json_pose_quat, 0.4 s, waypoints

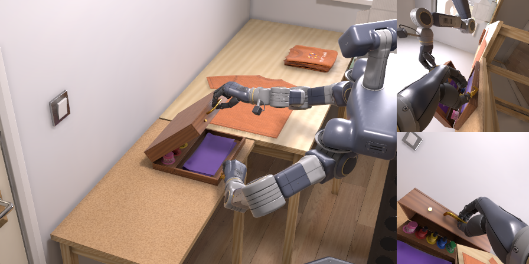R 556 -46 1002, 69 1 -73, 73 0 69, 0, tips 16 40 123, 23 52 124, 6 50 125, -10 43 56, -22 42 50. L 447 99 818, 60 -50 -63, 9 82 -56, 21, tips 15 -29 124, 24 -65 125, 6 -65 125, -10 -40 66, -21 -39 60. Base. Camera -87 1584 2030, 34 -77 -55, -92 -40 0
{"right": {"position": [0.556, -0.046, 1.002], "rotation": [0.259, 0.656, 0.658, 0.263], "gripper": 0.000, "thumb": [0.016, 0.040, 0.123], "index": [0.023, 0.052, 0.124], "middle": [0.006, 0.050, 0.125], "ring": [-0.010, 0.043, 0.056], "little": [-0.022, 0.042, 0.050]}, "left": {"position": [0.447, 0.099, 0.818], "rotation": [0.315, -0.051, 0.901, -0.293], "gripper": 0.021, "thumb": [0.015, -0.029, 0.124], "index": [0.024, -0.065, 0.125], "middle": [0.006, -0.065, 0.125], "ring": [-0.010, -0.040, 0.066], "little": [-0.021, -0.039, 0.060]}, "base": [0.000, 0.000, 0.000]}

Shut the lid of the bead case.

{"right": {"position": [0.498, -0.047, 0.927], "rotation": [0.277, 0.649, 0.652, 0.278], "thumb": [0.016, 0.051, 0.119], "index": [0.022, 0.047, 0.123], "middle": [0.006, 0.046, 0.122], "little": [-0.021, 0.042, 0.050]}, "left": {"middle": [0.006, -0.066, 0.125], "ring": [-0.010, -0.041, 0.066]}}
